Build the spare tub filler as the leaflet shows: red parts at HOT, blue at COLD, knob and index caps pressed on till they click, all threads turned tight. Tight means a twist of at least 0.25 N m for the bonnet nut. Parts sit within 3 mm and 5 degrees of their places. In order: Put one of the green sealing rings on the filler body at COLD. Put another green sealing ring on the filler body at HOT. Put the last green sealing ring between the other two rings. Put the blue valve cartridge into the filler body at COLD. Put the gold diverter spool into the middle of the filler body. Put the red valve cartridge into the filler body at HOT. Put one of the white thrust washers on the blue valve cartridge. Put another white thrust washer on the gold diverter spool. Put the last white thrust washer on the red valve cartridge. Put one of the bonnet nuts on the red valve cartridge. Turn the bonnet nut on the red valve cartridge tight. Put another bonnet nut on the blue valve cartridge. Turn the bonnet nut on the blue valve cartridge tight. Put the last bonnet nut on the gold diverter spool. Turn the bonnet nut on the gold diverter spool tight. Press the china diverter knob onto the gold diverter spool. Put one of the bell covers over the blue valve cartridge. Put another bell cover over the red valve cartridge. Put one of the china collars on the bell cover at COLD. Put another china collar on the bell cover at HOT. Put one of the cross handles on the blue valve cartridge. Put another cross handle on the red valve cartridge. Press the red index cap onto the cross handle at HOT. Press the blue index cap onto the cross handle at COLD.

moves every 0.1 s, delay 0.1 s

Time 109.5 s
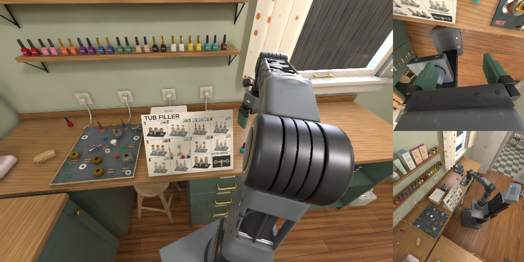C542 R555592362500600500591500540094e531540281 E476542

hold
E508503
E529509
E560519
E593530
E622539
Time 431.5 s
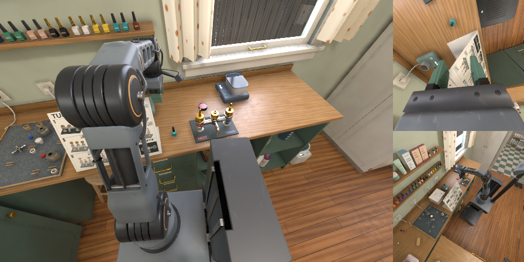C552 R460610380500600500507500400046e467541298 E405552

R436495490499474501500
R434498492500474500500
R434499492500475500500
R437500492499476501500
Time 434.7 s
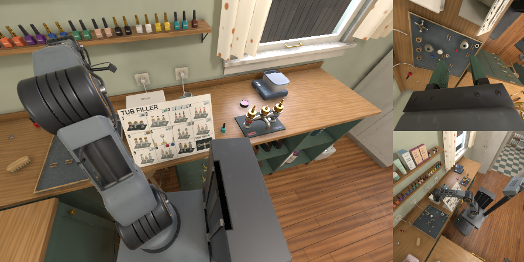C552 R405608373501600499574499432046e449546302 E405552

R494507500500496500500 B500500500
R488515501500491500500
R478526502500484500500
R471534503500479500500
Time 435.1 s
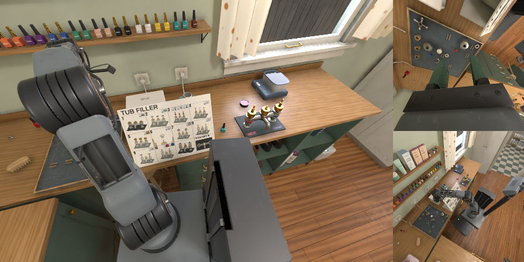C552 R403611373501600499578499437046e448547303 E405552

R468540503500477500500
R466543503500476500500
R466547503500475500500
R466549504500475501500
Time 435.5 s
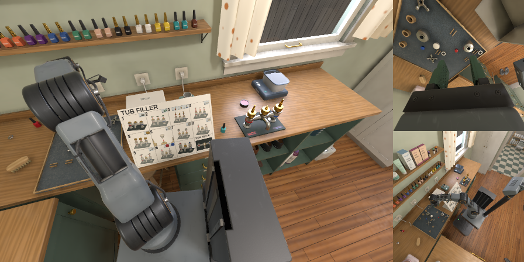C552 R390627374501600499594499466046e439554309 E405552

R468546503500476501500
R471543503500476501500
R475536502501475501500
R479531501501475501500
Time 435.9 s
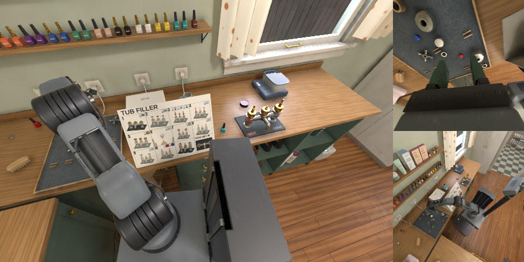C552 R376647376501600499600499501046e428567316 E405552

R481525501500475500500
R482523501500475500500
R483523501500476501500
R484523500500476501500
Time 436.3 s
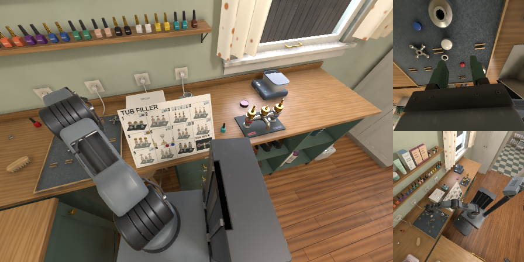C552 R369657376501600499594499534046e422577319 E405552

R486524500500477500500
R487525500500479500500
R491522500500486500500
R495516500500493500500
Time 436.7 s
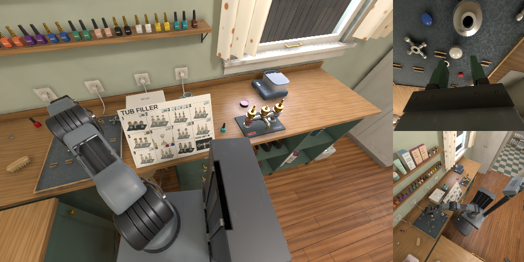C552 R362669376501600499574500567046e417587321 E405552

R499509500
hold
hold
hold
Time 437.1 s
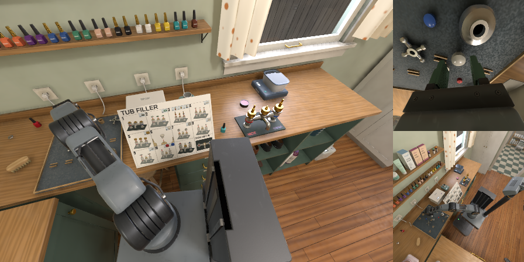C552 R361674376501600499570500571046e416591322 E405552

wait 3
R500505500
R500510500
R500514500
R499513500
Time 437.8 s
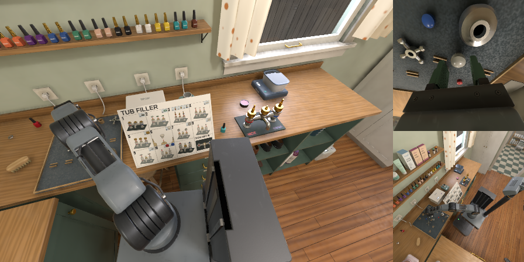C552 R361676376501600499570500571046e415592322 E405552

R500511500
R500508500
R500504500501500501500
hold
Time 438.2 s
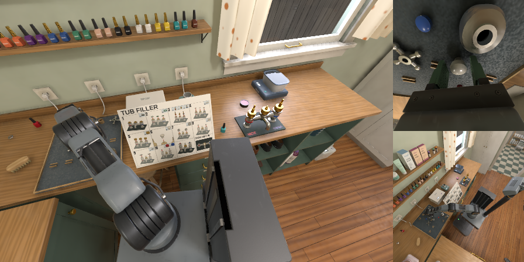C552 R361680376501600499570500571046e415595323 E405552

hold
R500500500500500500460
R500500500500500500460
R500500500500500500460
hold
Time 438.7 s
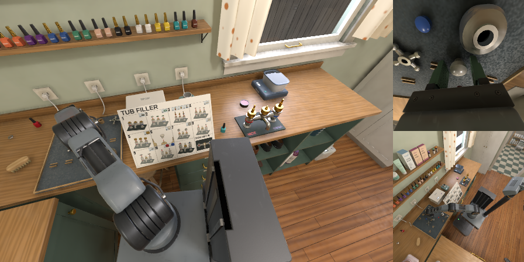C552 R360681376500600500570500571046e415594322 E405552

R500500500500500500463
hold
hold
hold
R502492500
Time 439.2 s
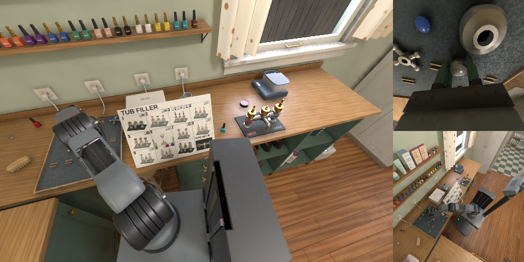C552 R360681376500600500570500571031e415594322 E405552

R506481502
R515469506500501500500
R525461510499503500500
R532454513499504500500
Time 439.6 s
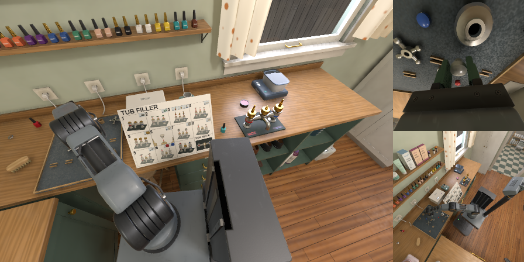C552 R363674377500600500570500571032e417588322 E405552

R535450514500504499500
R536449514500504499500
R536449514500504500500
R536449514500504500500
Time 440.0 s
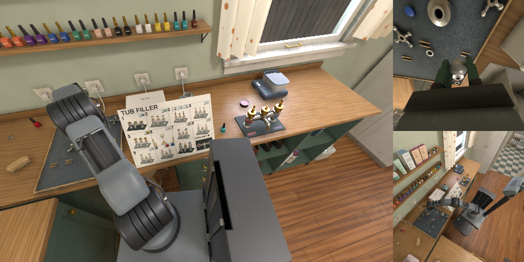C552 R378653383500600500574500567031e427573321 E405552

R536449514500504499500
R535449514500504499500
R535449514500504500500
R535450514500504500500
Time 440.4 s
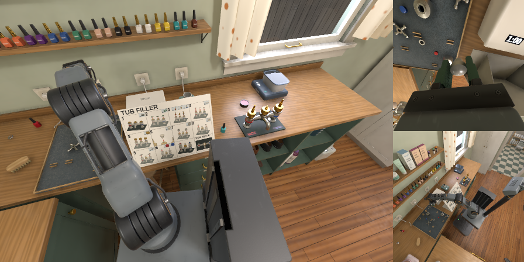C552 R393631389500600500578500562031e437562319 E405552

R534452514500504499500
R529459511499503499500
R523467509500503500500
R516476507500502500500
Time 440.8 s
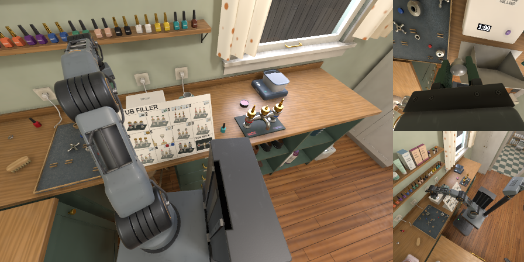C552 R407612394500600500581500558031e445558318 E405552

R510485504
R505494502
hold
hold
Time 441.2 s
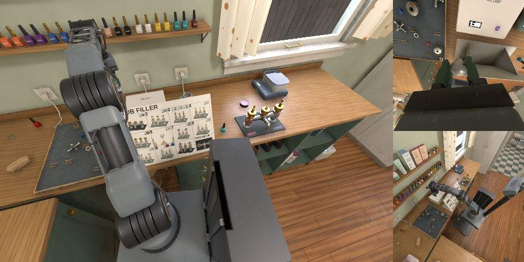C552 R412604396500600500582500557031e447558319 E405552

hold
B497500500
B489500500
B476500501
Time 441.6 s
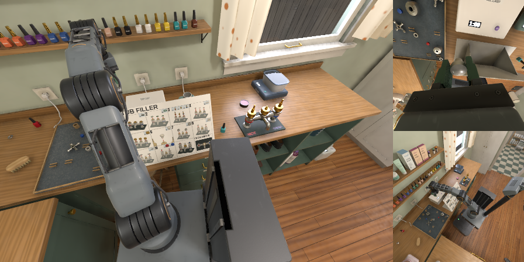C552 R412604396500600500582500557031e447558319 E405552

B464500501
B454500502
B445500502
B439500503
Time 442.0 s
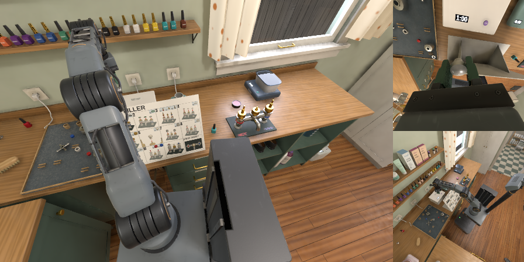C552 R412604396500600500582500557031e444558319 E405552

B435500502
B435500503
B437500503
B441500503
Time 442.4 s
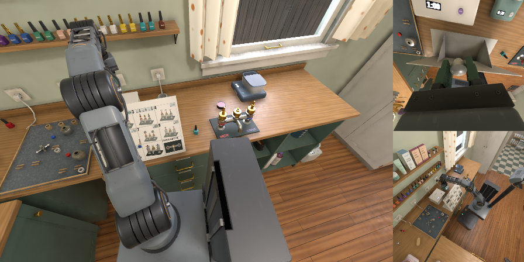C552 R412604396500600500582500557031e443558319 E405552

B448500502
B458500501
B469500501
B481500500
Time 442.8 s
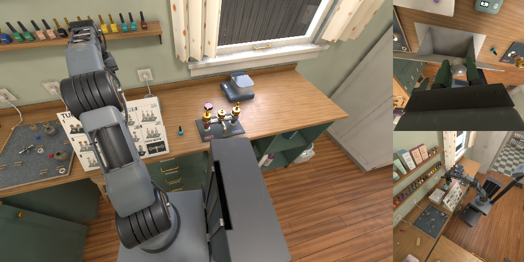C552 R412604396500600500582500557031e446558319 E405552

hold
hold
hold
hold
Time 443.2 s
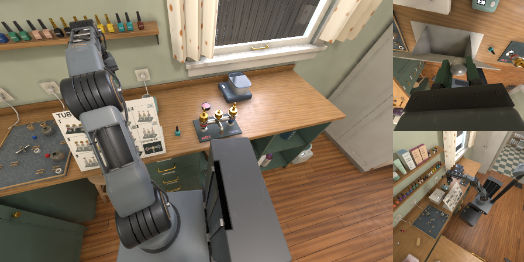C552 R412604396500600500582500557031e447558319 E405552

R511500501
R522500501500501500500
R539500502500502500500
R553501504500503500500
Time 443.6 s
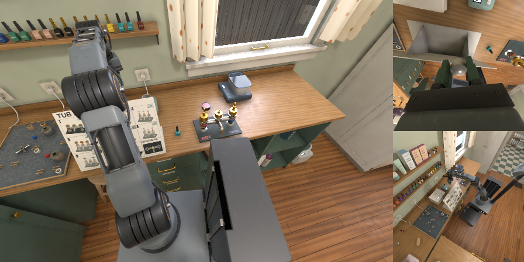C552 R418605396500600500583500556031e449556318 E405552

R561502505500504500500
R565503504500504500500
R566504503500504500500
R566506504500504499500
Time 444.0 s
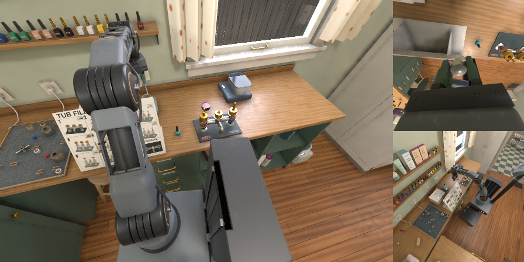C552 R445606398499600500586501551031e459551315 E405552

R565508504500504499500
R565510504500504499500
R565513503500505500500
R564516502500506500500
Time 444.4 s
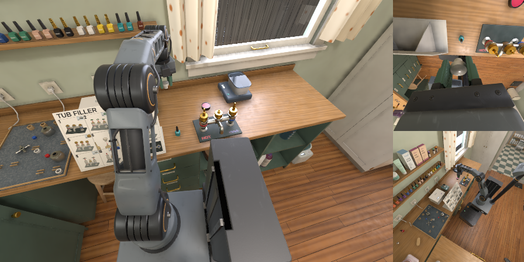C552 R469609399499600500588501547031e469550315 E405552

R563521502500506499500
R561526502500506499500
R558531502500507500500
R556535501500507500500
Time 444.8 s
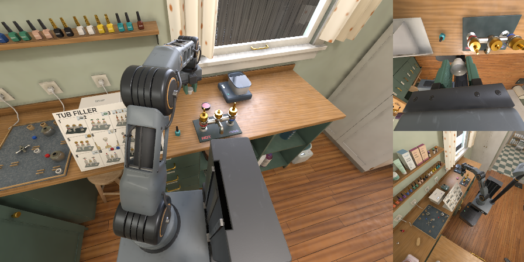C552 R499619400499600499593501537031e479553318 E405552

R553538500501507499500
R550539500501507499500
R543535500500506499500
R535529500500505500500
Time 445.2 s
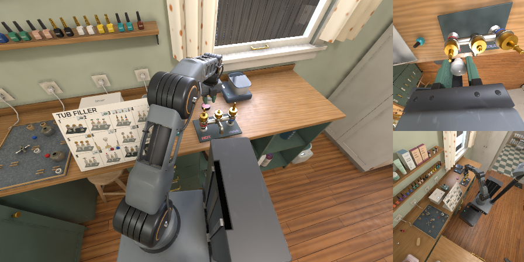C552 R519633400499600500596501529031e490561323 E405552

R524521500
R514513500501502499500
R506506501
R502502500500501500500
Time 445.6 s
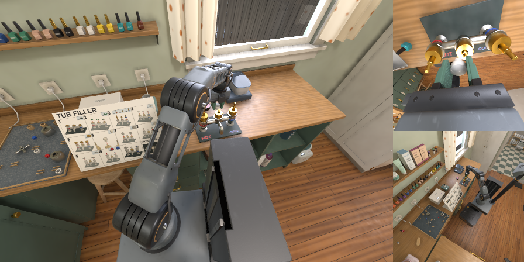C552 R530643400499600500597501524031e496567326 E405552

hold
hold
hold
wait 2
R505501501
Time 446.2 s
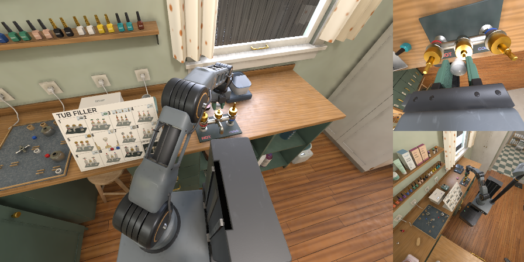C552 R531643400499600500597501523031e496567327 E405552

R509502503
R508504502
R504505501
R501505501
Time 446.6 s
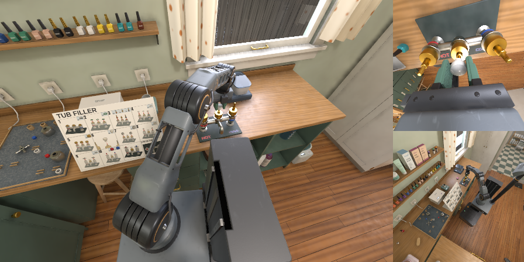C552 R534645400499600500597501523031e498569327 E405552

R501505501
hold
hold
hold
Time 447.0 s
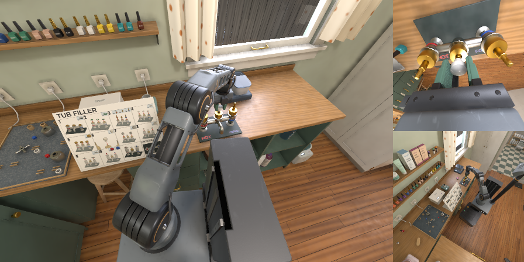C552 R534646401499600500597501523031e498570328 E405552

R499503500
R499507500
R500508500
R500507500
R500510500
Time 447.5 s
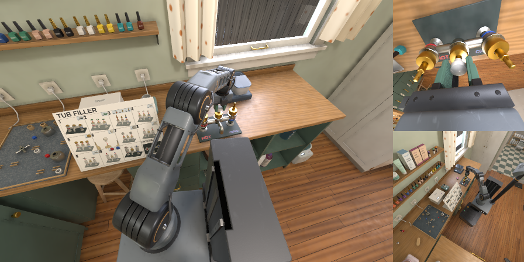C552 R534648401499600500597500523031e498571329 E405552

R500512500
hold
hold
R500507500
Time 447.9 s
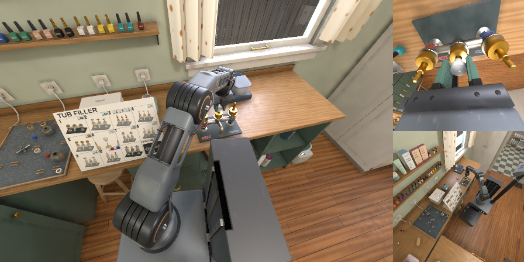C552 R535648401500600501597500523031e499571329 E405552

R500503500
R500500500
R500497500
hold
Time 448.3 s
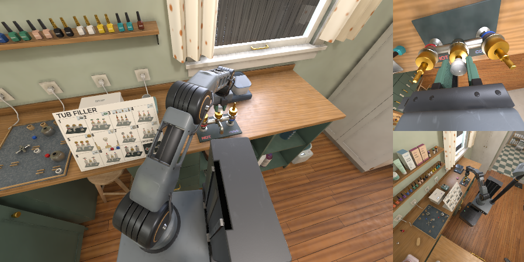C552 R534648401500600501597500523031e498571328 E405552

R500496500
hold
hold
R500498500
R500499500500500501513
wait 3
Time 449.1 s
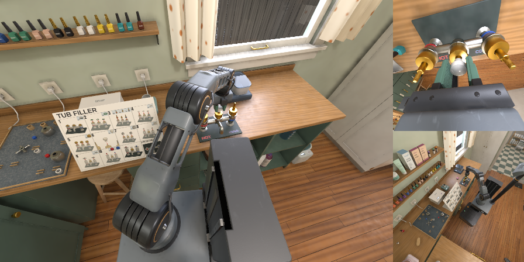C552 R534648400500600500597500523031e498571328 E405552

hold
hold
hold
R499501500
hold
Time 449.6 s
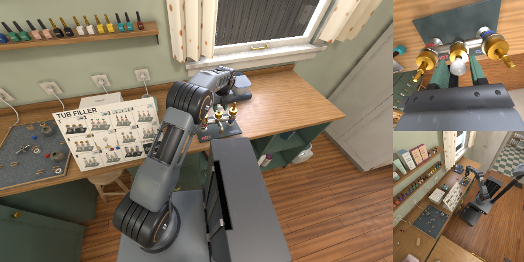C552 R534648401499600500597501523044e498571328 E405552

hold
hold
R500490500
R498478498500499500522
R487469491499494499500
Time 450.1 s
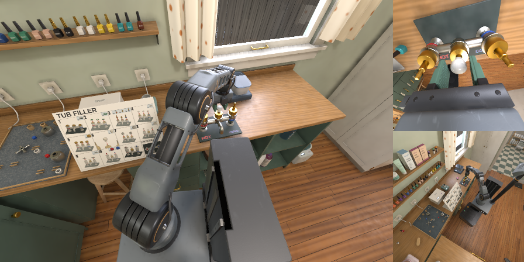C552 R534645401499600500597501523044e498571328 E405552

R473468483498487499500
R459472475498481499500
R450477469497478499500
R445481466497476499500
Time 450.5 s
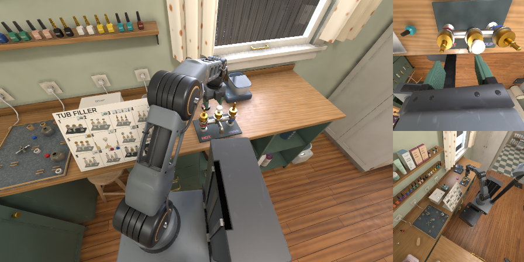C552 R521633393501600498590500543066e491559321 E405552

R444483466497475499500
R444484467497474498500
R442485467497474498500
R441488469497474498500
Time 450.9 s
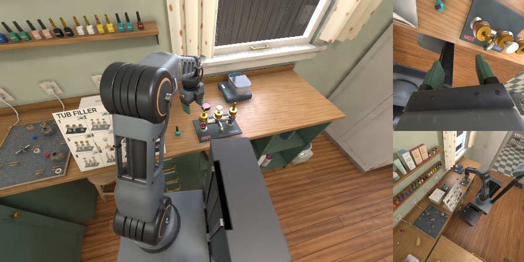C552 R500626380504600496572500570066e478545306 E405552

R440491471497474498500
R439493474498474498500
R438495476498474498500
R437498478498474497500
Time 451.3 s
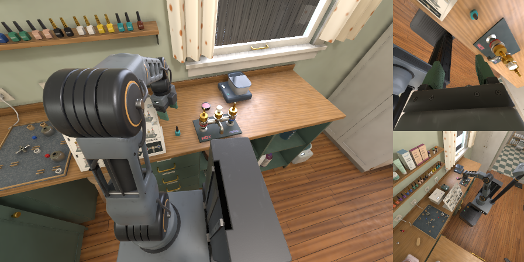C552 R471622367510599496536500593066e470539292 E405552

R436500479499475497500
R435502481499474498500
R434503482499474498500
R435504484500475497500
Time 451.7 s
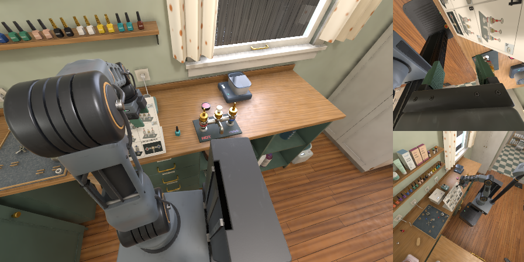C552 R444622359516599500499501600066e464538286 E405552

R434504484500475497500
R433504483500474498500
R433505483501474498500
R434505484501475498500
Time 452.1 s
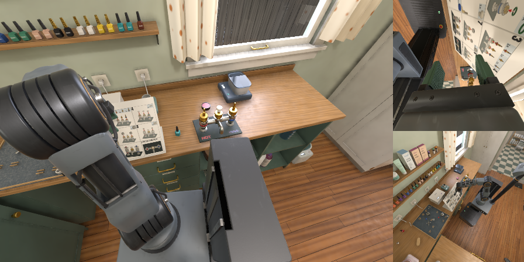C552 R417623352520598507462501593066e456539287 E405552

R433505484501475498500
R433505484502474498500
R433505484502474499500
R433504484502474499500
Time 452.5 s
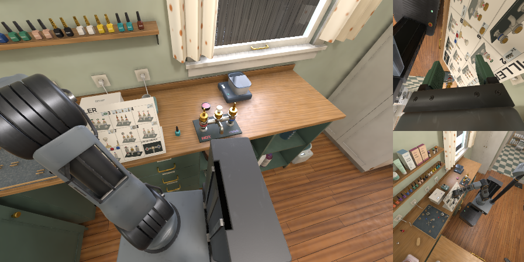C552 R389625345519597517431501572066e444543290 E405552

R432505484502474499500
R432508485502474499500
R432512487503474499500
R434519492503475500500
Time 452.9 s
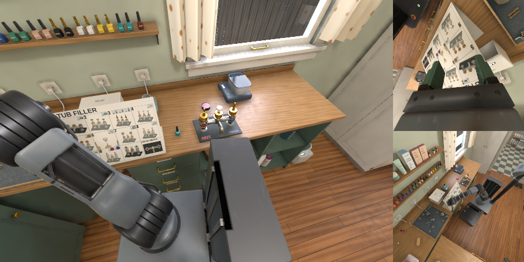C552 R360627339514596526409502542066e428551291 E405552

R437527498503476500500
R446538507502480500500
R456549514502484501500
R469556522502488501500
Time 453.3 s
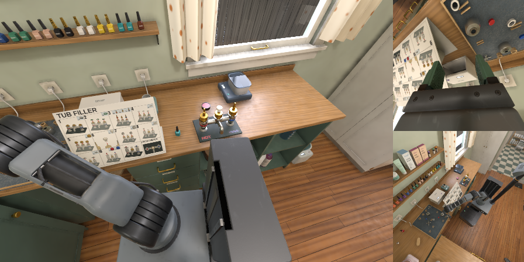C552 R336640340505595532401502511066e411567293 E405552

R479557526501491501500
R486553524501494501500
R490545518501496501500
R494533510
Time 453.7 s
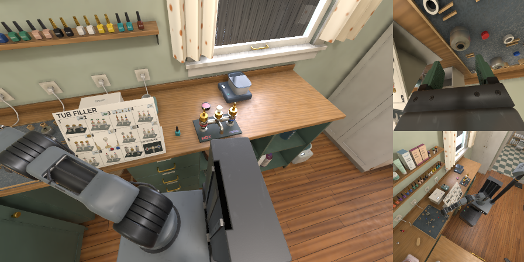C552 R328663349501594533400501500066e402587298 E405552

R497521506500499501500
R499510503
R500504501
hold
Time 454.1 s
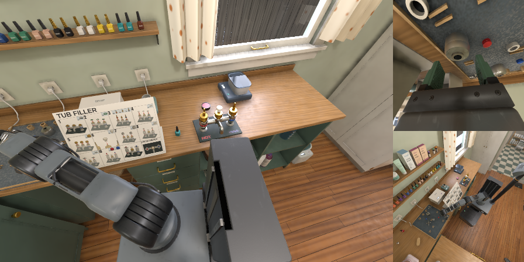C552 R327670351500594533400501498066e400596301 E405552

hold
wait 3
R499505501
R499510502
R500514502
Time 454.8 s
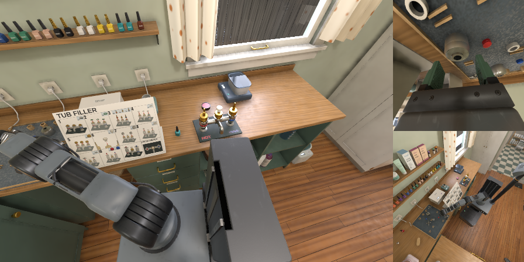C552 R326671351500594534400500498066e400597301 E405552

R501514501
R500511500
R499509500
hold
